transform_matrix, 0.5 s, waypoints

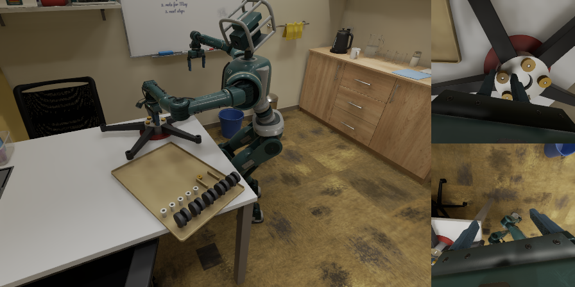R 368 -401 232, 1 0 -100, -70 -72 -1, 110. L 522 155 87, 0 0 -100, 64 -77 0, 33. Base. Camera 84 1297 733, 8 -83 -56, -100 -9 -1
right matrix: 0.717 -0.697 0.010 0.368 -0.697 -0.717 -0.002 -0.401 0.008 -0.006 -1.000 0.232; gripper: 0.110
left matrix: 0.765 0.644 0.000 0.522 0.644 -0.765 0.002 0.155 0.001 -0.002 -1.000 0.087; gripper: 0.033
base: 0.000 0.000 0.000

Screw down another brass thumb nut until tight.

right matrix: 0.727 -0.687 0.008 0.368 -0.687 -0.727 0.000 -0.401 0.006 -0.006 -1.000 0.232
left matrix: -0.263 0.965 -0.005 0.521 0.965 0.263 0.000 0.155 0.001 -0.005 -1.000 0.086; gripper: 0.020
